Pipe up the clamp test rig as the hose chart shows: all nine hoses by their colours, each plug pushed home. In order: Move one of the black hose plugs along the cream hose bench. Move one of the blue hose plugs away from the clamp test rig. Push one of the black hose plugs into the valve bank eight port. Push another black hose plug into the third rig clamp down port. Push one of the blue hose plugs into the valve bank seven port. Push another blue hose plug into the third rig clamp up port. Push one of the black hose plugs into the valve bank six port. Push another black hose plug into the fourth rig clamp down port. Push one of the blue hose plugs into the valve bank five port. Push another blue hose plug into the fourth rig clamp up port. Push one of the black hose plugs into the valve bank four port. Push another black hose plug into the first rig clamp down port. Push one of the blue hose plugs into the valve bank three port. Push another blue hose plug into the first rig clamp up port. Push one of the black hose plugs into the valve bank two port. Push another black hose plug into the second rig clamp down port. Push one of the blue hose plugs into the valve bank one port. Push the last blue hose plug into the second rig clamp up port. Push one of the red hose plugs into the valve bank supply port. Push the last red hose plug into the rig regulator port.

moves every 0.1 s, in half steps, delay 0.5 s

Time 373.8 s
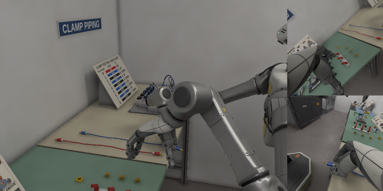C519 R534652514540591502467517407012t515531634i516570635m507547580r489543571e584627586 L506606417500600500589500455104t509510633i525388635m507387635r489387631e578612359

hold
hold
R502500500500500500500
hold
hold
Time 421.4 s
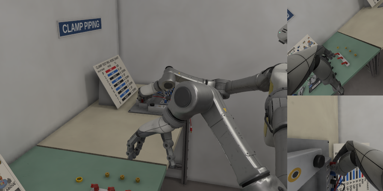C519 R497640638477569569404494473000t517539633i517561635m507549568r488547560e616621627 L506606417500600500589500455104t509510633i525388635m507387635r489387631e577612359

R502494502t504533484
R502494502t504533484
Rt504533484
Rt504533484
Rt504533484
Rt503525489i505474487
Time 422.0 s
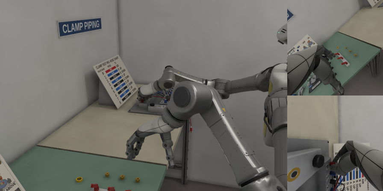C519 R497640638477569568404495473000t517539633i517561635m507549568r488547560e616621627 L506606417500600500589500455104t509510633i525388635m507387635r489387631e577612359

R502498502t501509497i502491497
R502500502t500499500i500501500
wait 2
Rt500500499i499500500
Rt500498500i500502500
Rt499494500i499507500m500498503r500499503
Rt499493501i499507500m500499504r501497507
Rt499496501i499505500m499499507r501497507
R507492493m499499504r501498506
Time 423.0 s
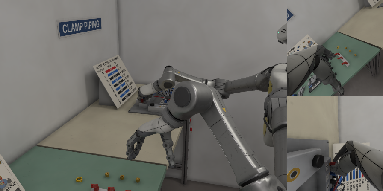C519 R497640638477569569404495473004t516537633i517564635m507549568r488547560e616621627 L506606417500600500589500455104t509510633i525388635m507387635r489387631e577612359

R512474476m500497505r500500504
R517450458m500499504r500500503e493482505
R518426450m500499504e487468506
R526412453
R540408463500496500500m500501502
R564424469500490498500
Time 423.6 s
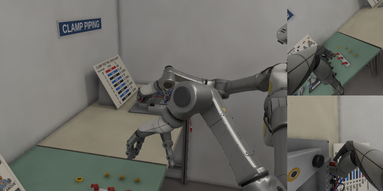C519 R498639637477569569404495473013t515530634i516571635m507547574r490543569e616621627 L506606417500600500589500455104t509510633i525388635m507387635r489387631e577612359

R589452474500486498500
R608478479499482496500m500501501e578496541
R616494480499480496500e592498541
R618500479499480496500e598500536
R616502480499482496500e601498531
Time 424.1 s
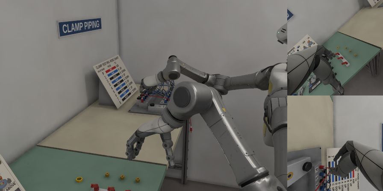C519 R505619625475569568404494471012t515530634i516571635m507546579r489544571e617613631 L506607417500600500589500455104t509510633i525388635m507387635r489387631e578612359

R616504480499480496500e606494526
R616502480499480496500e612486523
R618502479499480496500e617480516
R618502479499480494500e624474511
R617510482499480494500e630470502
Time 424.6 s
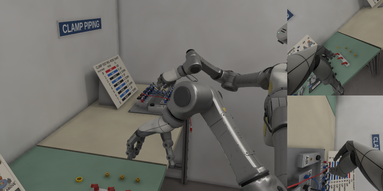C519 R533615619465569564411496455012t515530634i516571635m507547580r489544571e641613641 L506606417500600500589500455104t509510633i525388635m507387635r489387631e577612359

R611528485499480496500e642474489
R594550492499480496500
R565578501500484498500
R538600510500486498500
R517610515500490498500e556542470
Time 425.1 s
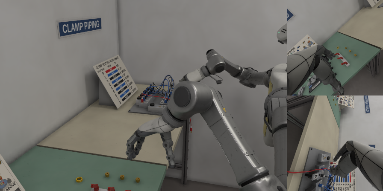C519 R562616613456570557421499439012t515530634i516571635m507547580r489544571e674607645 L506606417500600500589500455104t509510633i525388635m507387635r489387631e577612359

R507610517500490500500
R505602515500492500500
R506588511500494500500
R505566507500494500500e510518488
R505546505
